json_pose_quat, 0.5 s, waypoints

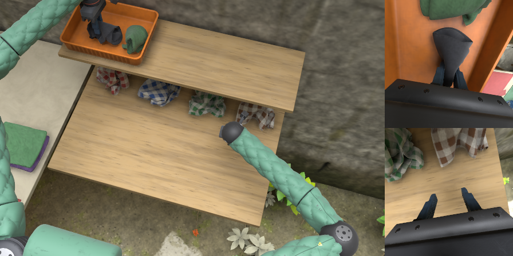R 806 -265 94, 42 0 -91, 0 -100 0, 59. L 946 323 399, -15 -8 -99, -99 0 15, 20. Base. Camera -19 -317 1705, 45 12 -89, 28 -96 1
{"right": {"position": [0.806, -0.265, 0.094], "rotation": [0.000, 0.976, 0.001, 0.216], "gripper": 0.059}, "left": {"position": [0.946, 0.323, 0.399], "rotation": [0.083, 0.705, -0.704, -0.025], "gripper": 0.020}, "base": [0.000, 0.000, 0.000]}

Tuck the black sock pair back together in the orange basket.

{"left": {"position": [0.969, 0.330, 0.430], "rotation": [-0.014, 0.709, -0.699, 0.093], "gripper": 0.014}}
